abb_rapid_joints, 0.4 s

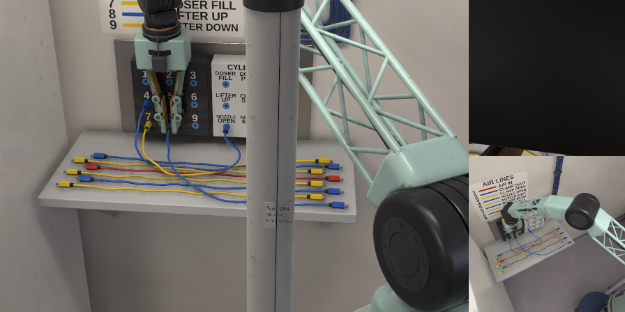R joints -31 61 63 -3 52 34, 916 515 77, 8 -1 -100, -1 -100 0, 13. Torso joints 244. Camera -681 175 856, 87 10 -48, 10 -99 -1
MoveAbsJ [-31.0,61.4,63.2,-3.2,51.8,33.6], vmax, fine, tool0;
g_MoveTo 13.1;
Set_torso [244.0];

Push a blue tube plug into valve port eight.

MoveAbsJ [-31.1,61.0,64.2,-3.5,50.6,34.0], vmax, fine, tool0;
g_MoveTo 28.1;
